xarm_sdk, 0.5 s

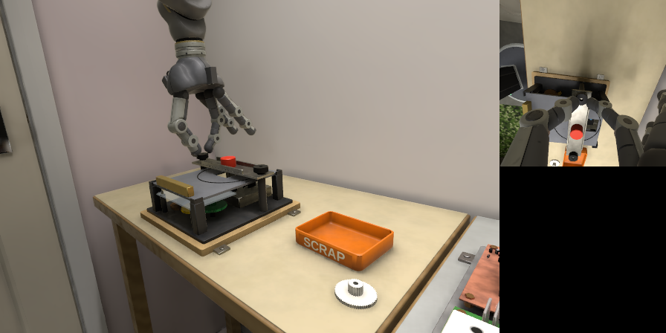R 590 63 924, 0 -2 -100, 99 -14 0, 12, tips 0 -19 176, 30 124 157, 0 16 178, -30 125 157. Camera 138 -383 1028, 79 56 -25, 57 -82 -7
arm.set_servo_cartesian([590.3, 62.7, 923.9, -180.0, 1.1, 81.7])
arm.set_gripper_position(66)
arm.move_thumb(0.0, -18.7, 175.8)
arm.move_index(30.3, 124.3, 156.6)
arm.move_middle(0.0, 16.5, 178.2)
arm.move_ring(-30.3, 124.9, 156.8)

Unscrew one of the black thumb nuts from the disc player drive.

arm.set_servo_cartesian([588.3, 60.5, 923.6, -181.1, 0.7, 23.2])
arm.move_thumb(0.0, -18.8, 175.5)
arm.move_index(30.3, 124.0, 156.8)
arm.move_middle(0.0, 16.6, 178.1)
arm.move_ring(-30.3, 125.1, 157.0)
